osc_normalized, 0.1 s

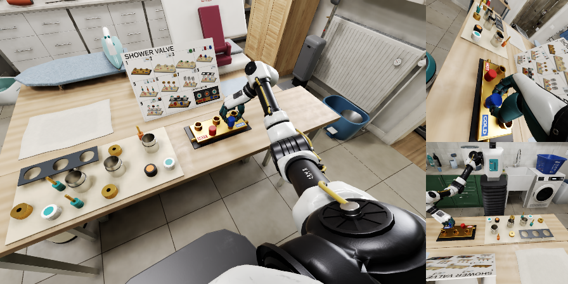R 539 -400 77, 0 0 -100, 46 89 0, 24, tips 14 28 124, 23 67 125, 6 68 125, -10 43 56, -22 41 51. Base. Camera 81 -43 630, 54 -32 -78, -48 -88 2

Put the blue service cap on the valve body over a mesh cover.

[0.001, 0.000, -0.022, 0.000, 0.000, 0.000, 0.80, 0.000, 0.000, 0.000, 0.000, 0.000, 0.000, 0.000, 0.000, 0.000, 0.000, 0.000, 0.000, 0.000, 0.000, 0.000, 0.000, 0.000, 0.000]
